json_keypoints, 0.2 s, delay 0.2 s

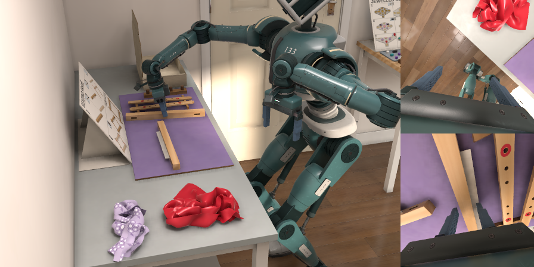R 491 -323 38, -20 5 -98, -26 -97 0, 42. L 298 337 247, -1 0 -100, 34 -94 0, 110. Base. Camera 958 1475 971, -29 -82 -49, -94 34 -2
{"right": {"points": [515.5, -328.9, 155.4, 499.1, -292.7, 38.0, 483.1, -352.7, 38.1]}, "left": {"points": [298.9, 336.8, 366.6, 320.5, 275.8, 246.4, 275.7, 397.9, 246.8]}, "base": [0.0, 0.0, 0.000]}

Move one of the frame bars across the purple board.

{"right": {"points": [514.3, -329.4, 153.9, 494.9, -306.1, 36.4, 485.7, -340.3, 36.5]}, "left": {"points": [298.8, 336.8, 366.6, 320.4, 275.8, 246.5, 275.6, 397.9, 246.8]}}
